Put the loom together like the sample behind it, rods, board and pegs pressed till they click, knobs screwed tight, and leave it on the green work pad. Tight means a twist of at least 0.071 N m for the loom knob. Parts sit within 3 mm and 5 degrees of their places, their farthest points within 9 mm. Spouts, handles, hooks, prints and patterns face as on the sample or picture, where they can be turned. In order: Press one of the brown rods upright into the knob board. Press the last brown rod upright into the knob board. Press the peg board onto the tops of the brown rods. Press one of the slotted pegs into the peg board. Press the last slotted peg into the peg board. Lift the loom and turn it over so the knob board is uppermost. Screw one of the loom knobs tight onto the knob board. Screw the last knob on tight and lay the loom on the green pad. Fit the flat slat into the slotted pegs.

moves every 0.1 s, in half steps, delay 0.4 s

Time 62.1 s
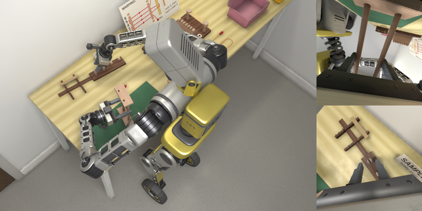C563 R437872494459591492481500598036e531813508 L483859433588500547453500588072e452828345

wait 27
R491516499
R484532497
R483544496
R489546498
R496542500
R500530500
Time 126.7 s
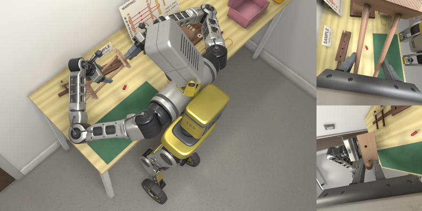C563 R482811469431557455540582541025e577801532 L457836460548582531554500416072e438818377

R500500500584430554500
R500500500584432554500e503490501
R500500500584432554500
R500500500584430554500
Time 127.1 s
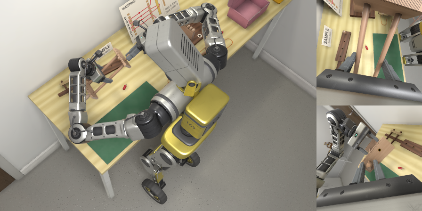C563 R481811469431557456479543588025e577800532 L457836460548582531554500416072e438818377

R500500500584430554500
R500500500585432556500
R500500500585432556500
R500500500584430554500
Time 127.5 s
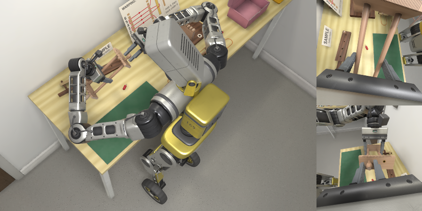C563 R482811469431557456433472569025e578798532 L457836460548582531554500416072e438818376

R500500500584430552500e501488502
R500500500581434551500
R500500500567446543500
R502500499547462529482
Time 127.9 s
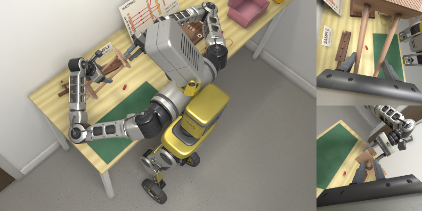C563 R481811469430556456438422498025e578798532 L457836460548582531554500416072e438818376

R502500499510492505500
R500500500472522483500
R500500500444546464500
R500500500425562454500
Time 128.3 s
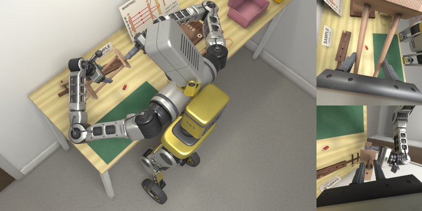C563 R481811469431557456480425437025e578796532 L457836460548582531554500416072e438818376

R500500500418568447500e497500499
R500500500416568446500
R500500500416568446500
R500500500416568446500
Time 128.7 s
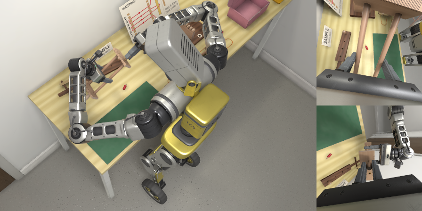C563 R481811469431557456457418462017e578797532 L457836460549582531554500416072e438818376

R502500499414568447500e502502499
R502500499414570447500
R502498499416568446500
R500498500416568446500
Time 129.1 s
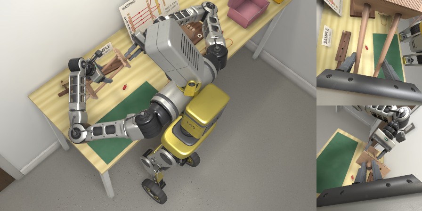C563 R481811469431557456428443539017e578798532 L457836460549582531554500416072e438818376

R500500500416568446500
R500500500414568447500
R500500500414570447500e499504498
R502498499416568446500
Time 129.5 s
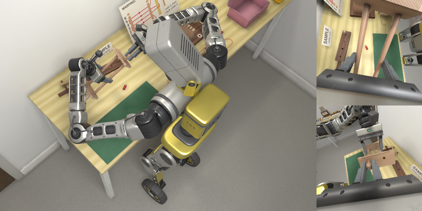C563 R482811469431557456453510588017e578799532 L457836460548582531554500416072e438818377

R501498497416568446500
R500500500414568447500
R500500500414568447500e499502498
R500498500414570447500
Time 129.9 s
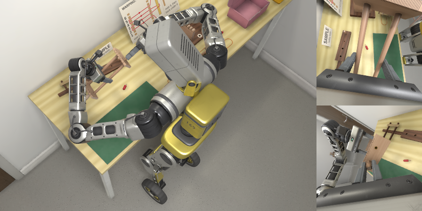C563 R481811469431557456513570570017e577800532 L457836460548582531554500416072e438818377

R500498500416570448500
R500498500419566449500
R500498500433556459500
R500500500450540470500
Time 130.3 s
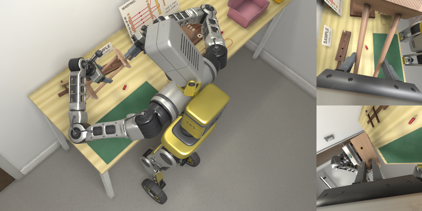C563 R481811469431557456564577500017e577801531 L457836460548582531554500416072e438818377

R500500500473522485500
hold
hold
hold
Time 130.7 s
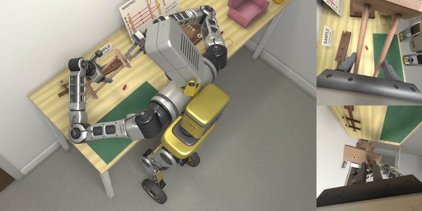C563 R481811469431557456569536438017e576803531 L457836460548582531554500416072e438818377

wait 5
R501500502517486511510
R501500502537470525509e503490501
R500500500559454538500
R501500497573440547500
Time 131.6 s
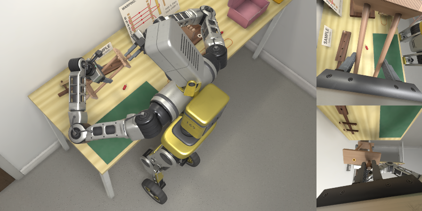C563 R481811469431557456567528431017e576803531 L457836460548582531554500416072e438818376

R502500499582432553500
R501500502584432554500
R500500500584432554500
R499500498584430554500e501488502
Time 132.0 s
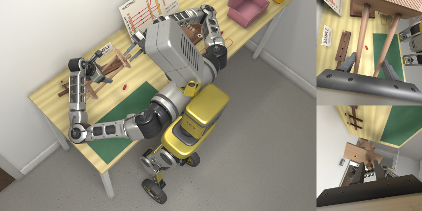C563 R481811469430557456572553456027e577802531 L457836460548582531554500416072e438818376

R500500500584430554500
R501500502584432554500
R500498500585432556500
R500498500585430556500
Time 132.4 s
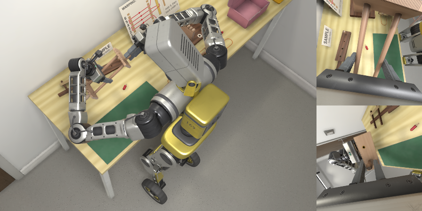C563 R482811469430557456547582532026e577801532 L457836460548582531554500416072e438818377

R500500500584430554500
R500502500584432554500e503490501
R500500500584432554500
R500500500584432554500
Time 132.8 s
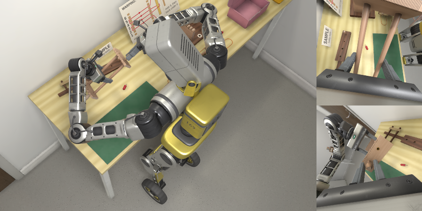C563 R481811469430556456487550585026e577800532 L457836460548582531554500416072e438818377

R500500500584432554500
R500500500584432554500
R500500500584430554500
R500500500584430554500e500490500
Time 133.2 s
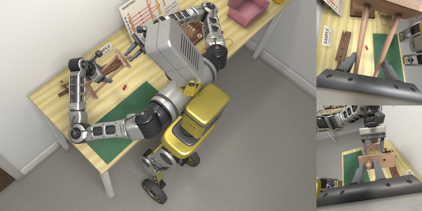C563 R481811469430556456437481575026e578798532 L457836460548582531554500416072e438818377

R500500500584432554500
R502500499582434553500
R502500499567446543500
R500500500547462529482
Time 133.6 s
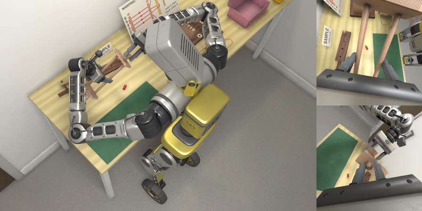C563 R481811469430556455434425509026e578798532 L457836460548582531554500416072e438818376

R500500500510492505500
R500500500474522482500
R500500500444546464500
R500500500424562452500e497500499
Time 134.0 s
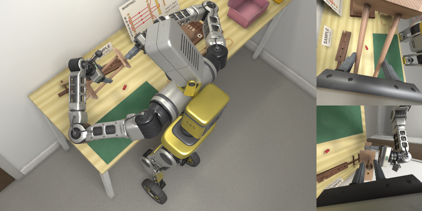C563 R482811469430556455476423441026e578797532 L457836460548582531554500416072e438818376

R500500500416568448500
R500500500416568446500
R500500500416568446500
R500500500416568446500e497500499
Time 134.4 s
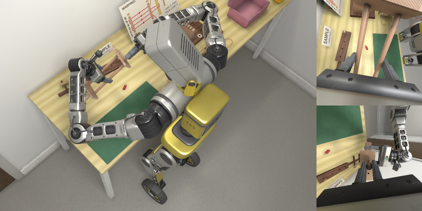C563 R482811469431557456464419454017e578797532 L457836460549582531554500416072e438818376

R500500500416568446500
R502500499414568447500
R502500499414568447500
R500500500416568446500
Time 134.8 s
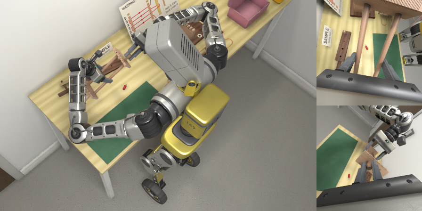C563 R481811469430557456429437530017e578798532 L457836460548582531554500416072e438818376

R499500498416568446500e498500501
R499500498416568446500
R502500499414568447500
R502498499414568447500
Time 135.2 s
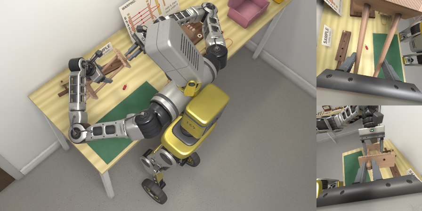C563 R482811469430556456447501585017e578799532 L457836460548582531554500416072e438818377

R501500497414568447500
R499498498414568447500
R500500500414568447500e499504498
R500500500414568447500
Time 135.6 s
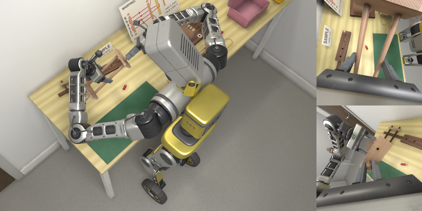C563 R481811469430557456505565576017e577800532 L457836460548582531554500416072e438818377

R500498500416570446500
R500498500419568449500
R500500500433556459500
R500500500450540470500e503498501
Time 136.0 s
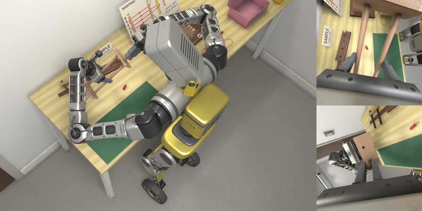C563 R482811469431557456559580510017e577801532 L457836460548582531554500416072e438818377

R500498500473522485500
hold
hold
R500500500500500500500
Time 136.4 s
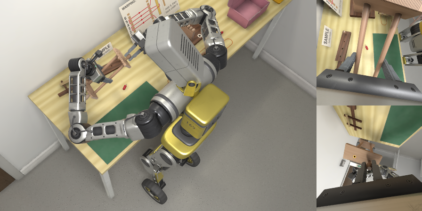C563 R482811469431557456570540442017e576803531 L457836460548582531554500416072e438818377

hold
hold
hold
hold
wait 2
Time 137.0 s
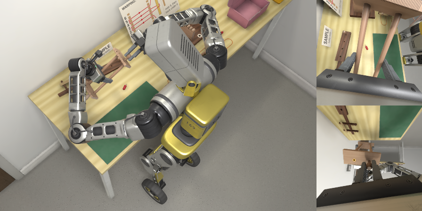C563 R481811469431557456567527431017e577802531 L457836460549582531554500416072e438818377

R500500500518486513510
R500500500537470525509
R500500500559452538500
R500498500575440546500
R500500500582434553500
R500500500584430554500
R501500502584430554500
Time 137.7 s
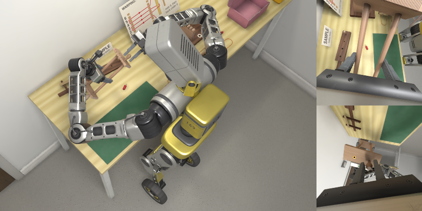C563 R481811469431557456572547448026e577802531 L457836460548582531554500416072e438818377

R500500500584432554500e505488502
R500500500584432554500
R500500500584430554500
R500500500584430554500
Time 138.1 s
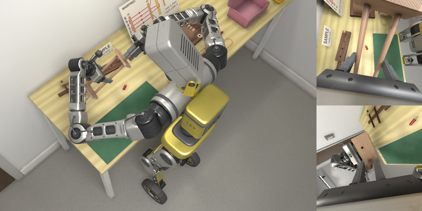C563 R481811469431557456553582523026e577802532 L457836460548582531554500416072e438818377

R500500500585432556500
R500500500585432556500
R502500499584432554500
R501500502584432552500e500488500
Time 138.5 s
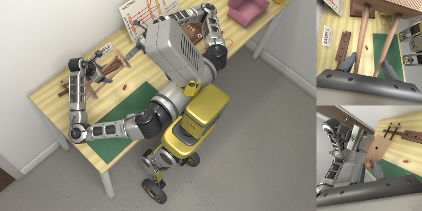C563 R481811469431557455495558582026e577800532 L457836460548582531554500416072e438818376

R500500500584430554500
R500500500584430554500
R500500500584432554500
R500500500584432554500
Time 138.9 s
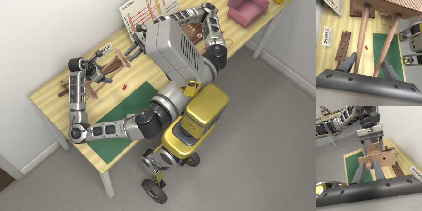C563 R482811469430556456441490580026e578799532 L457836460548582531554500416072e438818376

R500500500584430554500
R500500500584430554500e503488503
R500500500582434553500
R500498500567446543500
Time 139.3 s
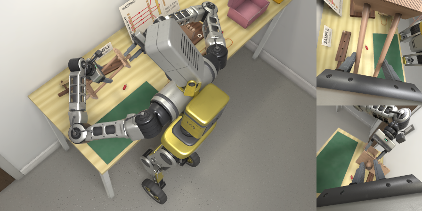C563 R481811469430556456431430519026e578798532 L457836460548582531554500416072e438818376

R500498500547462529482
R500500500510492505500
R500500500474522482500
R500500500444546464500
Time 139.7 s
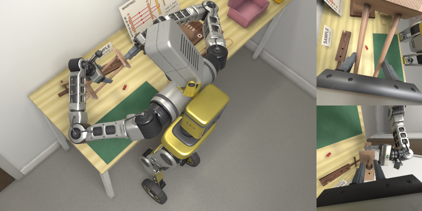C563 R481811469431556455471421446026e578796532 L457836460548582531554500416072e438818377

R502500499425562454500
R502500499416568448500
R500500500416568446500e500500500
R500500500416568446500
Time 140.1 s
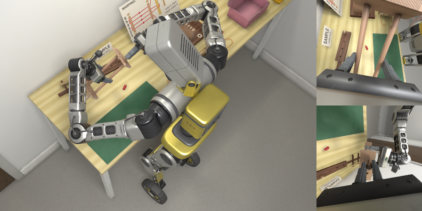C563 R481811469431557456469421447016e578796532 L457836460549582531554500416072e438818377

R500500500416568446500
R502500499414570447500
R500500500414570447500
R499500498416568446500
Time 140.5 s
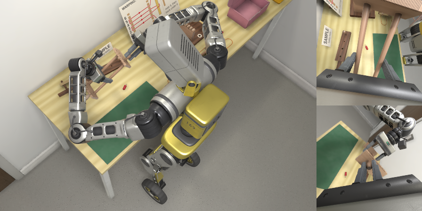C563 R481811469431557456431431520016e578797532 L457836460548582531554500416072e438818377

R500498500416568446500e500500500
R500500500416568446500
R502500499414568447500
R502500499414568447500
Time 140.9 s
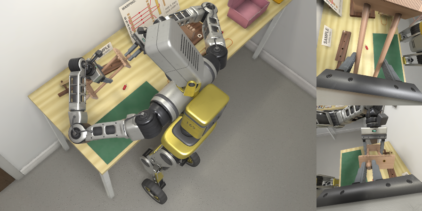C563 R481811469430557456442492581016e578799532 L457836460548582531554500416072e438818377

R500498500416568446500
R500498500415570444500e498500501
R500500500413570445500
R502500499413570445500
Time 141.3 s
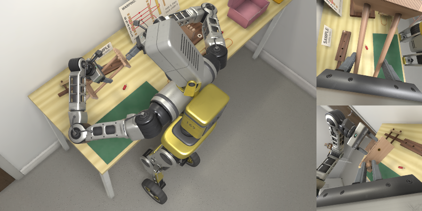C563 R482811469430557456497559581016e577800532 L457836460548582531554499416072e438818377

R500500500415570444500
R500500500415570444500
R500500500416568448500e499504498
R500500500431556458500
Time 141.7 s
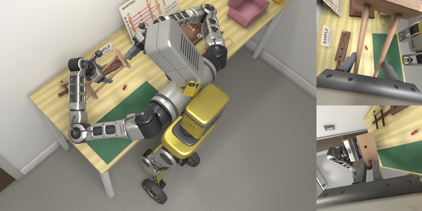C563 R481811469431556455553582521017e577801532 L457836460549582530554499416072e438818377

R500500500449542468500
R500500500471524481500
hold
hold
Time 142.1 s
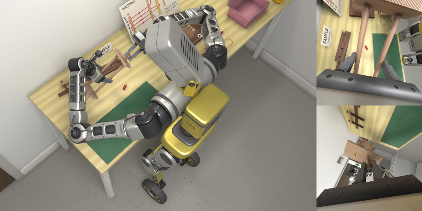C563 R481811469430556456571546447017e577802531 L457836460549582530554499416072e438818377

hold
hold
hold
hold
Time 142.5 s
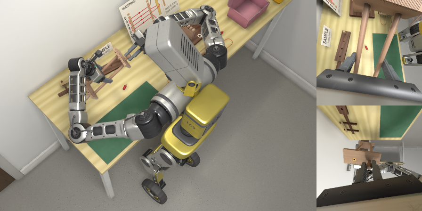C563 R481811469430557456567528431017e577803531 L457836460549582530554499416072e438818377

hold
R500500500516486509510
R500500500536470523509
R502500499556454536500
R502500499570444544500
R500500500564448540500e501490502
R500500500545464528482
R500500500508492505500
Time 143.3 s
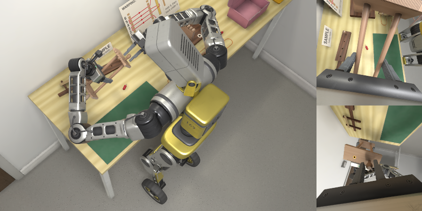C563 R481811469431557456571547448026e576803531 L457836460548582531554500416072e438818376

R500500500473520485500
R500500500444546465500
R500500500429558454500
R500500500435552458500
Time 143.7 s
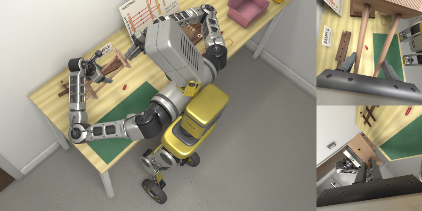C563 R482811469431557456565576495017e577801532 L457836460548582531554500416072e438818376

R500500500452540469500e500500500
R500500500472522483500
R500500500489508493500
hold
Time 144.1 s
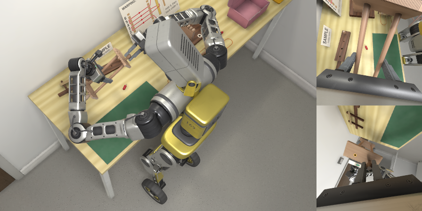C563 R481811469431557456571546447017e577803531 L457836460549582530554499416072e438818377

hold
hold
hold
hold
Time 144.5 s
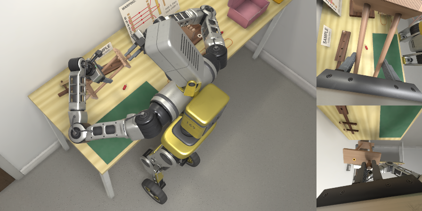C563 R481811469431557455567528431017e577803531 L457836460549582530554499416072e438818377

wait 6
R500500500500502500514
hold
hold
hold
hold
R506496504512490508500
R514488510529476519500
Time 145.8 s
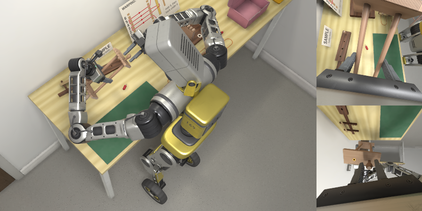C563 R481811469430557456567528431031e577803531 L457836460548582531554500416072e438818377

R525480514547462529500
R530476518556454535500
R531474520542466527500
R530476523519486510500
R514506531506500493500
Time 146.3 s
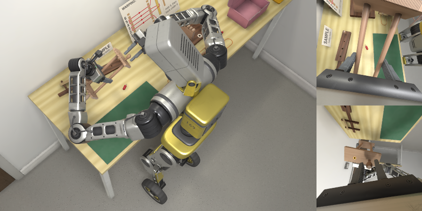C563 R483810470430556456570539440031e579802531 L457836460548582531554500416072e438818376

R490544542504510483506
R473576553507518472500
R464592558507522463500
R462598564510524460500e442500500
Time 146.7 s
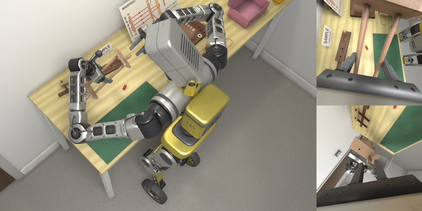C563 R489805474430557456571564471031e586799532 L457836460548582531554500416072e438818376

R463600565512526457500
R465600565513528456500
R464600563512528457500
R464598563512528457500
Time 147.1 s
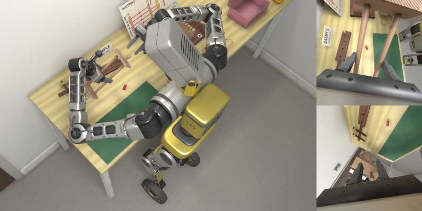C563 R485819485438571466579552466037e582800532 L457836460548582531554500416072e438818376

R464598563512528457500
R467594560512526459500
R470588556511524462500
R473576547509520467500
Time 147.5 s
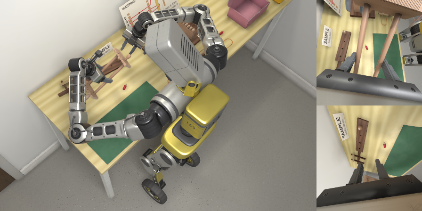C563 R477840499459590483583529453037e567801530 L457836460548582531554500416072e438818377

R477564536507516474500
R487550522505510485500
R495538508502504495500
R500522500
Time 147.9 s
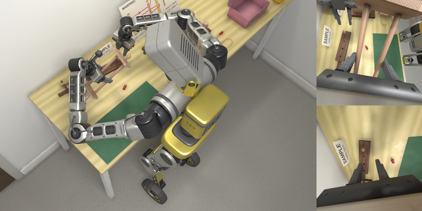C563 R470861512487599496579508439037e548804524 L457836460548582531554500416072e438818377

R500510500
hold
R500502500
hold
